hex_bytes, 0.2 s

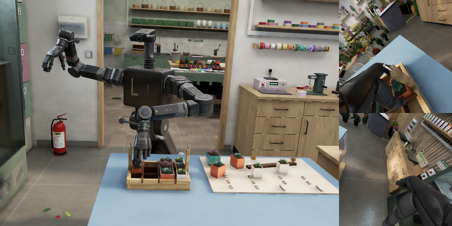R -657 247 1819, 0 100 0, -47 0 -88, 96, tips 15 -12 123, 21 106 124, 4 106 125, -13 107 122, -28 104 102. L -112 577 1281, -1 100 1, -3 -1 100, 56, tips 15 -9 124, 24 -81 125, 6 -81 125, -10 -43 57, -22 -42 52. Base. Camera 657, 1 26 97, 100 -5 0

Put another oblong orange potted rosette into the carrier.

8008008008008008000008008008008008008008008008008008008008008008007FE80084880080080090C800800800800800800800800800800800800800800800800800800
